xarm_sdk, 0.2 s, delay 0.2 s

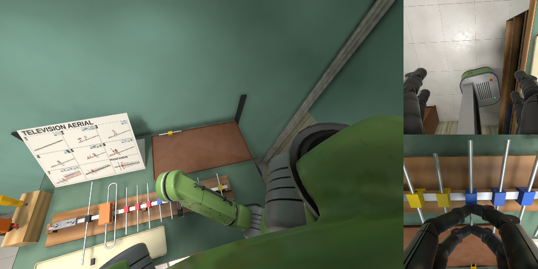R 311 -24 82, 23 -4 -97, 20 98 1, 0, tips 17 -4 146, 18 6 146, -18 6 146, -18 -4 146. L 20 541 134, 0 0 -100, 96 -28 0, 126, tips 18 74 147, 18 -74 147, -18 -74 147, -18 74 147. Base. Head -25 55. Camera 98 -30 767, 52 -24 -82, -42 -91 0
right.set_servo_cartesian([310.6, -23.7, 82.0, 179.5, 13.6, 168.4])
right.set_gripper_position(0)
right.move_thumb(17.2, -3.9, 146.3)
right.move_index(18.4, 6.1, 146.1)
right.move_middle(-18.4, 6.0, 146.0)
right.move_ring(-18.4, -4.1, 146.4)
left.set_servo_cartesian([20.2, 540.6, 134.5, -179.8, -0.2, 73.7])
left.set_gripper_position(850)
left.move_thumb(18.4, 74.0, 146.6)
left.move_index(18.4, -74.1, 146.5)
left.move_middle(-18.4, -74.1, 146.5)
left.move_ring(-18.4, 74.1, 146.5)
base.move(0.0, 0.0, 0.0)
head.move(-25.0, 55.1)

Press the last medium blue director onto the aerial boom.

right.set_servo_cartesian([306.7, -22.2, 73.8, 180.0, 14.2, 168.4])
right.move_thumb(18.8, 10.2, 139.2)
right.move_index(18.4, -12.9, 136.1)
right.move_middle(-18.4, -13.1, 136.0)
right.move_ring(-18.4, 15.4, 135.3)
left.set_servo_cartesian([18.4, 541.2, 134.2, -179.9, -0.1, 73.7])
base.move(-0.1, 0.0, 0.0)
